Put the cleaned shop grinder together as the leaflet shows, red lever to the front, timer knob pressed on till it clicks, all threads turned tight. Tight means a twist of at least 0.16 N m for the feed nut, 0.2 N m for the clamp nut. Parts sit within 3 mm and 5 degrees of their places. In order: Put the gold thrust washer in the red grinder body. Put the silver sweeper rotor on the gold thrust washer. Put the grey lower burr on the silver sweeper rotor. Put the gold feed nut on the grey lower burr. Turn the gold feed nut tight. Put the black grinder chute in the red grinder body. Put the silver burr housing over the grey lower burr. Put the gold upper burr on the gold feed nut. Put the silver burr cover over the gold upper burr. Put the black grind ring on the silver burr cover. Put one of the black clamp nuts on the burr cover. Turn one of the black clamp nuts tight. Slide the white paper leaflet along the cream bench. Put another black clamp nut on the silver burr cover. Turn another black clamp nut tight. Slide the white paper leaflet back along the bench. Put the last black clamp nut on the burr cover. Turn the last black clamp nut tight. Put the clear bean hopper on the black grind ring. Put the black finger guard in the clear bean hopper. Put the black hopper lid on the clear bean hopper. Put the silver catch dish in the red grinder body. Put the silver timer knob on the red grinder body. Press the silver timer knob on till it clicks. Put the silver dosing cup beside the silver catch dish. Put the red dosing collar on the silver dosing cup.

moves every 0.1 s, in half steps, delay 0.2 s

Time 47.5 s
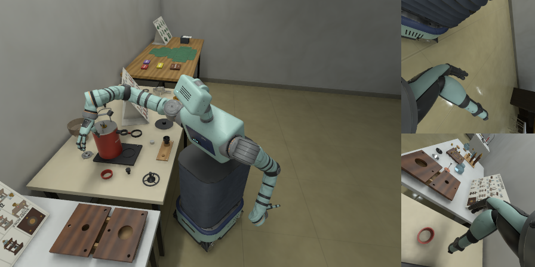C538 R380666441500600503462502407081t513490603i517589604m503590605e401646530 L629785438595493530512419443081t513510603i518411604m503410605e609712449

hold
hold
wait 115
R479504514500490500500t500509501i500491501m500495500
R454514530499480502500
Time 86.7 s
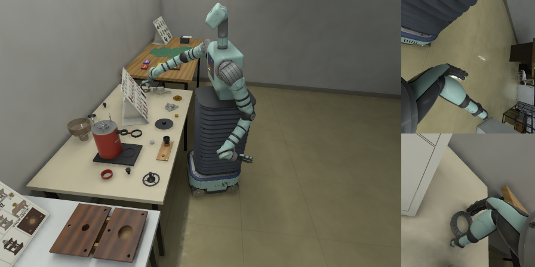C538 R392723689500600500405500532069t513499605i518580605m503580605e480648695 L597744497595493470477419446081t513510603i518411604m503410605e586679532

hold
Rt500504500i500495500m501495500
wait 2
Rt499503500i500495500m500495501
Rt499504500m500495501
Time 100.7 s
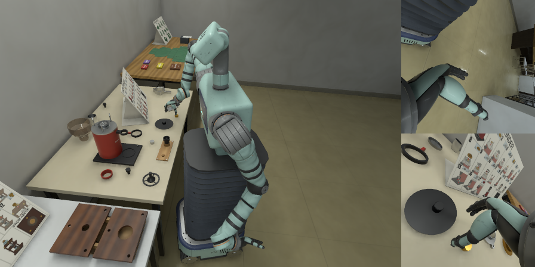C538 R462709580499600499415500552068t513499604i518579605m504579605e500595583 L580744360595493468477419447081t513510603i518411604m503410605e569679395

R528518545502524498500
R515532524502514500500
R505522509
hold
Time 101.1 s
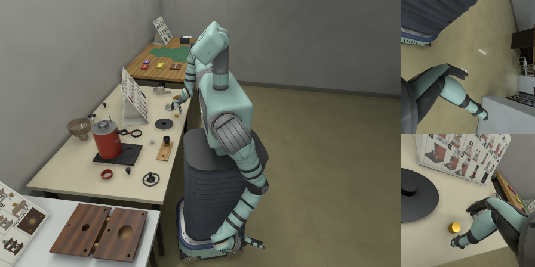C538 R469714590500600500426500567068t513499604i518579605m504579605e502599584 L580744360595493468476419447081t513510603i518411604m503410605e569679395

hold
R499496496
hold
hold
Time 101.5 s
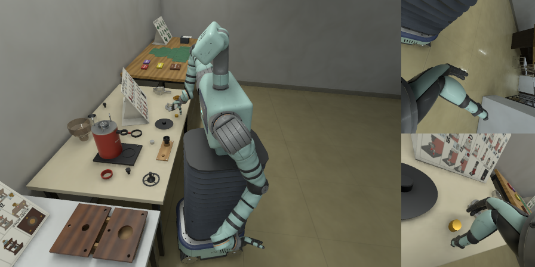C538 R469715591500600500426500568068t513499604i518579605m504579605e502600585 L580743360595493468477419447081t513510603i518411604m503410605e569679395

R498498498
hold
hold
hold
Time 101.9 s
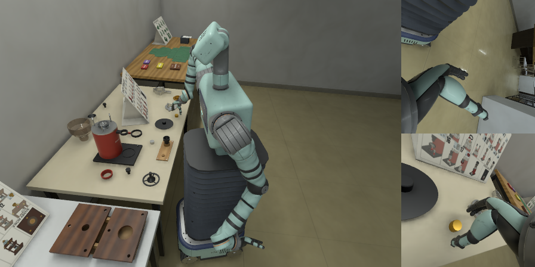C538 R468715591500600500426500568068t513499604i518579605m504579605e502601585 L580743360595493468476419447081t513510603i518411604m503410605e569679395

R497512496t500507500i500495500m500494500
R495526495t500512500i500489500m500489500
R497530496t500513500i500489500m500488500
R500526498t500506500i500494500m500493500
R500512498t500510500i500495500
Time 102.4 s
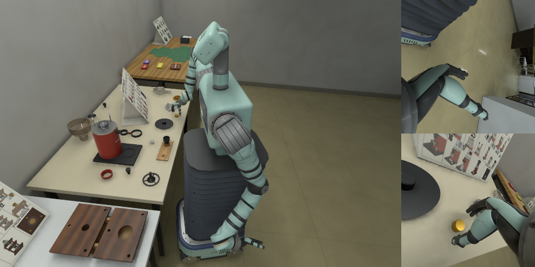C538 R468719590500600500426500568053t513507604i518572606m504572605e504607586 L580744360595493468476419447081t513510603i518411604m503410605e569679395

R500500498t500501500i500498500m500498500
Rt500504500i500496500m500497500
Rt501518496i499486497m500491498
Rt500503500i500495500m500496500
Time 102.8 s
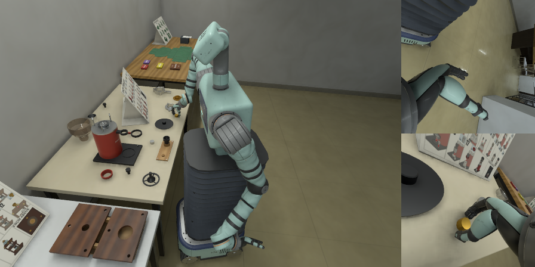C538 R468722590500600500426500568040t513514604i518567606m504567605e505609586 L580743360595493468477419447081t513510603i518411604m503410605e569679395

Rt500503500i500496500m500495500
Rt499494501i500503501m500497501
Rm500496500
Rm500495500
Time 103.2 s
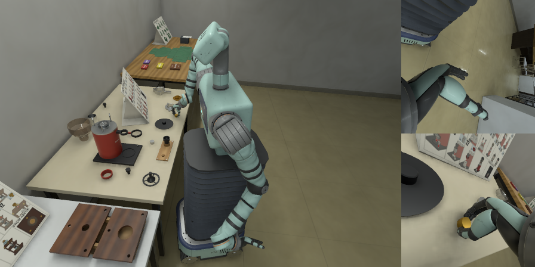C538 R468722590500600500426500567028t513520604i518560605m504561605e505609586 L580743360595493468476419447081t513510603i518411604m503410605e569679395

Rm500495500
Rt500499500m500495500
Rm500495500
Rm500495500
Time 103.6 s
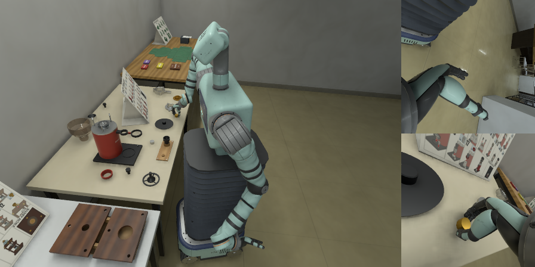C538 R468722590500600500426500567029t512517604i517562605m504556605e505609586 L580744360595493468476419447081t513510603i518411604m503410605e569679395

Rm500497500
Rt501511499i500493499m500498499
Rt501517497i500490498m500497498
Rt501513497i500493498
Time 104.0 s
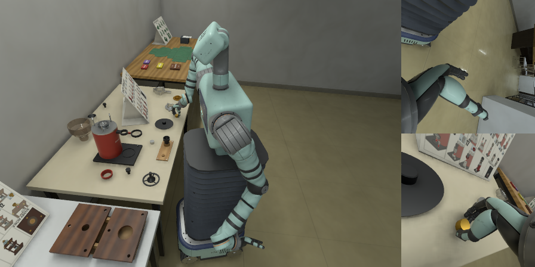C538 R468722590500600500426500567028t512516604i517562605m504552606e505609586 L580744360595493468476419447081t513510603i518411604m503410605e569679395

Rt500511498i500494499m500492497
R500492498t500513496i500493498m500490496
R497470496t500516496i500491498m500489496
R491448489500498500500t500517495
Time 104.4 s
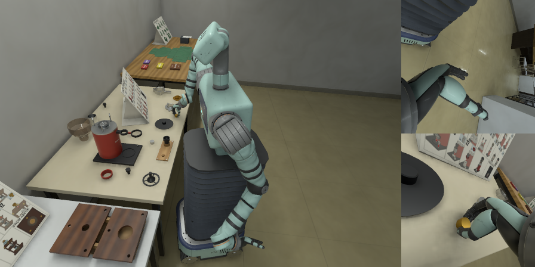C538 R468722590500600500426500568021t513521604i517556604m503554606e505609586 L580743360595493468476419447081t513510603i518411604m503410605e569679395

R469442466500490500500
R448444442500484500500t501520494i499491498m501489496
R437446434498480500500t501522493i499490497m501488495
R433448436498478500500t501525491i499488495m501487494
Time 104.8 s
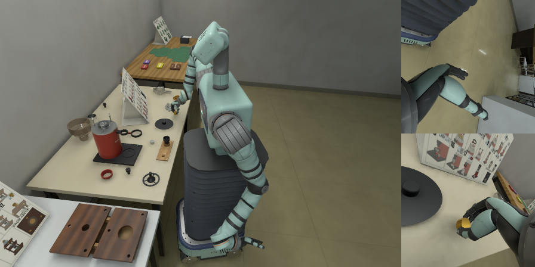C538 R463712585500600501423499564020t513521604i518554604m503553606e500598584 L580743360595493468477419447081t513510603i518411604m503410605e569679395

R431448436500478500500
R433446434500478500500i500489496
R435446434500478500500
R437446434500478500500
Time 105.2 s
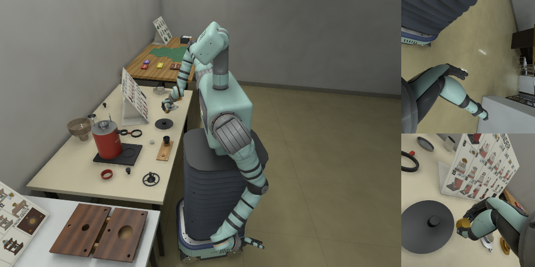C538 R448701571500600501414500550019t513522604i517554604m503553606e497593582 L580743360595493468476419447081t513510603i518411604m503410605e569679395

R437444432498478500500
R437444434498478502500
R441444433500476502500
R443444431500476500500
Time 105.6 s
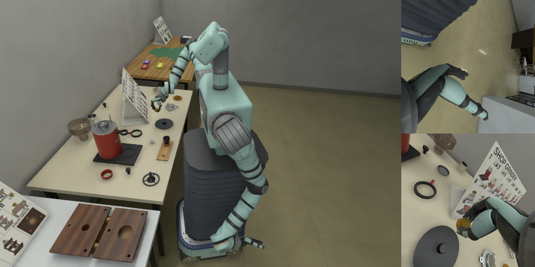C538 R434689556500600500406500535019t513522604i518554604m503553606e496593582 L580744360595493468476419447081t513510603i518411604m503410605e569679395

R442442429498476500500
R444442429498476500500t500524491
R446444428500476500500e463550497
R446444426500474502500e453550492
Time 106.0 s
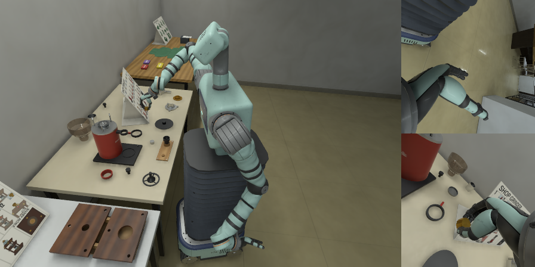C538 R421677541500600500401500517019t513522604i518554604m503553606e492602583 L580744360595493468476419447081t513510603i518411604m503410605e569679395

R446444424500474502500e446550485
R446446424500474500500
R448452424498474500500
R445452422498474502500
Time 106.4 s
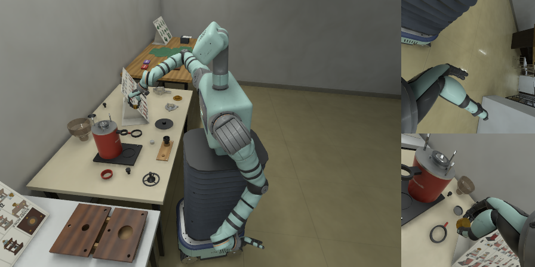C538 R408666524500600501400500497019t513522604i518554604m503553606e479614579 L580743360595493468476419447081t513510603i518411604m503410605e569679395

R445456420500474502500
R445462420500474502500
R441472419498474502500
R439482419498472502500
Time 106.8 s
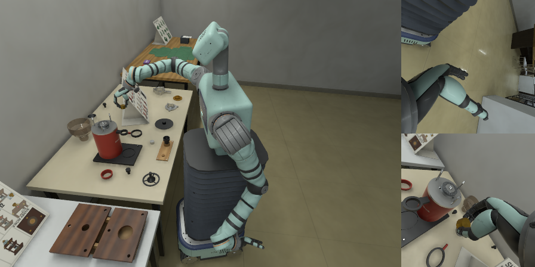C538 R396656507500600501403501477019t513522604i518554604m503553606e462621568 L579743360595493468476419447081t513510603i518411604m503410605e569679395

R440498423500472500500t499524491
R443514431500476502500
R462532455498484502500
R484540482
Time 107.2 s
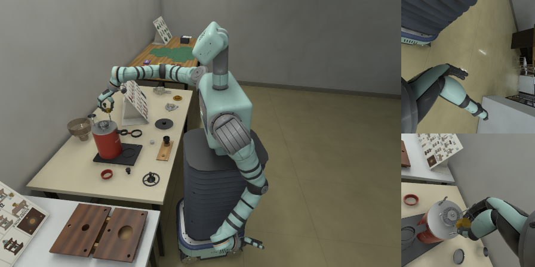C538 R382655489501600501410501457019t513522604i518554604m503553606e448626552 L579744360595493468476419447081t513510603i518411604m503410605e569679395

R498526498498498502500
Rm501485493
R502500502500502502500
hold
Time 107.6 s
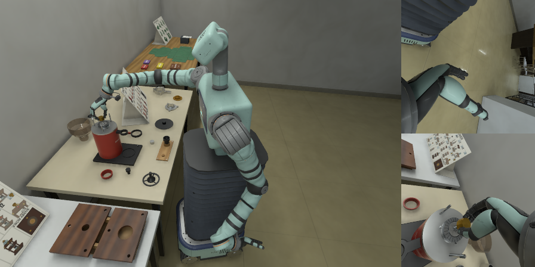C538 R378661485501600500413501451019t511522604i518554604m503553606e448630549 L579743360595493468476419447081t513510603i518411604m503410605e569679395

hold
hold
hold
R504494501
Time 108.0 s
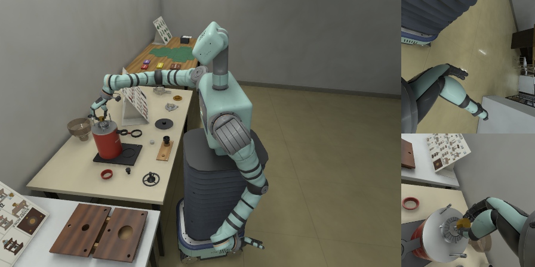C538 R378662485500600500412500452019t511522604i518554604m503553606e448630549 L579744360595493468476419447081t513510603i518411604m503410605e569679395

R504494501
R504496501
hold
hold
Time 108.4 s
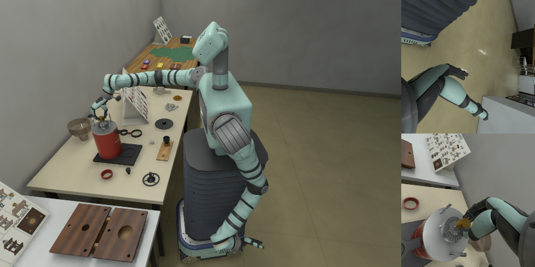C538 R378661485500600500412500452019t511522604i518554604m503553606e448630550 L579744360595493468476419447081t513510603i518411604m503410605e569679395

R504496497505500505500
R504496497509500509500t502524492
R506496497511500509500
R506496497511500509500
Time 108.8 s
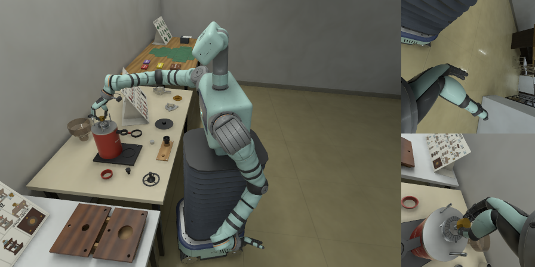C538 R378661485497600504412499452019t511522604i518554604m503553606e448630550 L579743360595493468476419447081t513510603i518411604m503410605e569679395

hold
hold
hold
R502504498502500500500
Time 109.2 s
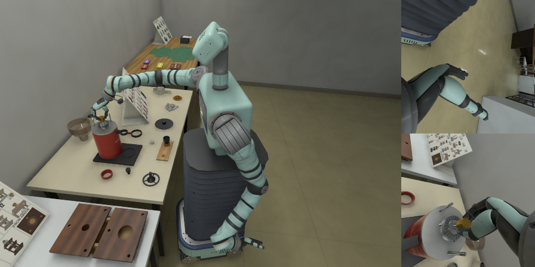C538 R378661485493599509412498452019t512522604i518553604m503553606e448630549 L579744360595493468476419447081t513510603i518411604m503410605e569679395

R502512498504500499500
R502516500
R502516500
R502508500
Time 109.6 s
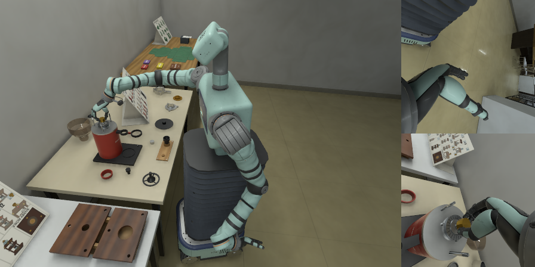C538 R378664485493599510412499452019t512522604i518553604m503553606e448631549 L579744360595493468476419447081t513510603i518411604m503410605e569679395

hold
hold
R502498500500514502500
R502498500500530502500
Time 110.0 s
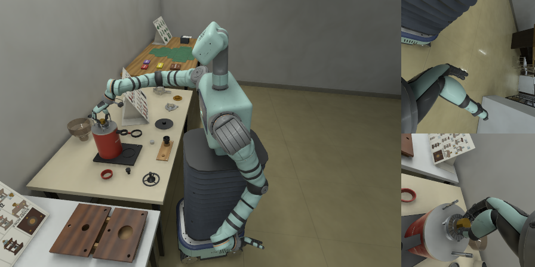C538 R378666485493599510412499452019t512522604i518553604m503553606e448632549 L579744360595493468476419447081t513510603i518411604m503410605e569679395

R502498500500534500500
R502498500500534500500
R502498500502536500500
R502498500502536500500
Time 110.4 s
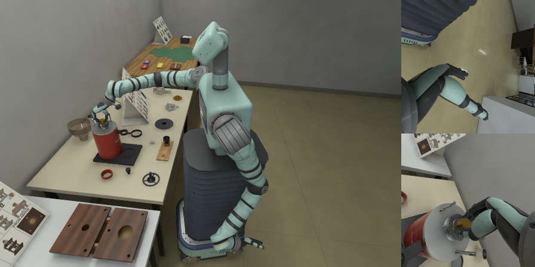C538 R378666485495599512403498475019t511522604i518553604m503553606e446632546 L579744360595493468476419447081t513510603i518411604m503410605e569679395

R502498500500534500500
R502498500500534500500
R502498500500536500500t503524491i499490497m501484492
R502498500500536500500
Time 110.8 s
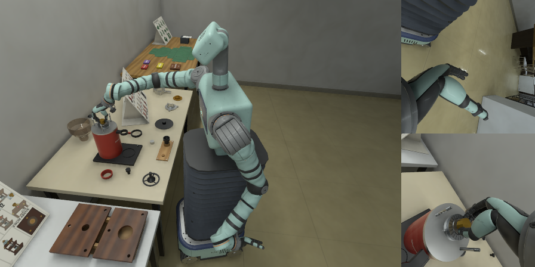C538 R378666485498599513400498501019t511522604i518553604m503553606e444632541 L579744360595493468476419447081t513510603i518411604m503410605e569679395

R502498500500536500500
R502498500500536500500
R502498500502534500500
R502498500502534498500
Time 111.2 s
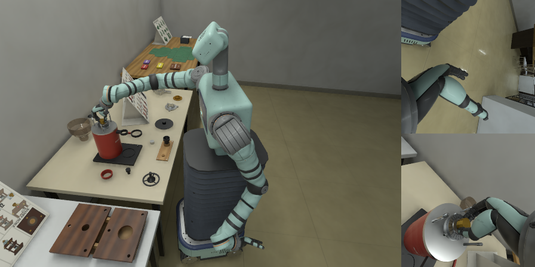C538 R378666485502599512404498529019t512522604i517554604m505554606e441631535 L579744360595493468476419447081t513510603i518411604m503410605e569679395

R502498500500536500500
R502498500500536500500
R502498500500534500500
R502498500500532500500
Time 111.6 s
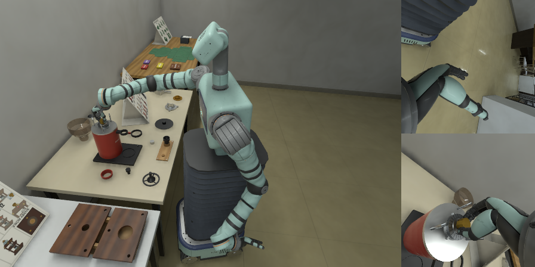C538 R378666485505599512415498553019t512522604i517554604m505554606e439631528 L579744360595493468476419447081t513510603i518411604m503410605e569679395

R502496500500520500500
Rt504524492
hold
hold
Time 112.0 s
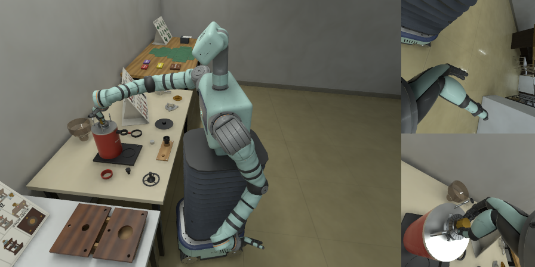C538 R377666485507599511425498566019t512522604i517554604m505554606e437630525 L579744360595493468476419447081t513510603i518411604m503410605e569679395

R502498498t501513497i500495499m499492497
Rt499500500i500499500m500500501
Rt499499500i500501500m500501500
Rt500499500i500502500m501502500
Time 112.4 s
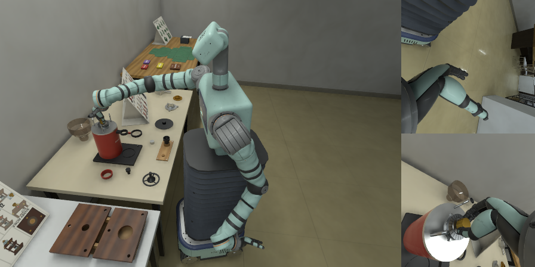C538 R377665485507599511424498565021t512521604i518554605m504554606e437630525 L580744360595493468476419447081t513510603i518411604m503410605e569679395

Rt500498500i500502500m501502499
Rt500497500i500502500m501502499
Rt500493500i500508501m500510499
Rt500495500m499510499
